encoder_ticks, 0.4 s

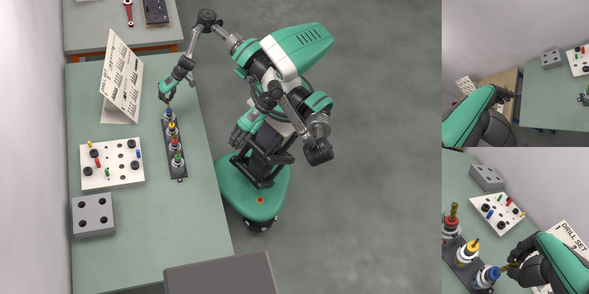R joints 80 95 -68 133 -114 73 -125, 411 -346 222, 0 -1 -100, 97 -23 0, 3, tips 15 38 125, 24 57 126, 6 54 125, -10 42 59, -22 40 53. L joints 119 37 -57 92 81 -115 50, 437 153 539, 0 0 -100, -100 0 0, 96, tips 15 12 123, 21 -106 124, 4 -106 125, -13 -107 122, -28 -104 102. Torso joints 313. Base. Camera 1145 668 1834, -40 -34 -85, -74 67 8
2953,3126,1274,3559,756,2880,626,3,15,38,125,24,57,126,6,54,125,-10,42,59,-22,40,53,3400,2471,1396,3093,2966,734,2616,96,15,12,123,21,-106,124,4,-106,125,-13,-107,122,-28,-104,102,313,0,0,2048

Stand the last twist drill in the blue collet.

2931,3137,1256,3568,729,2850,641,0,16,45,123,23,51,124,6,51,124,-11,41,59,-22,40,53,3399,2471,1396,3093,2966,734,2616,96,15,12,123,21,-106,124,4,-106,125,-13,-107,122,-28,-104,102,313,0,0,2048
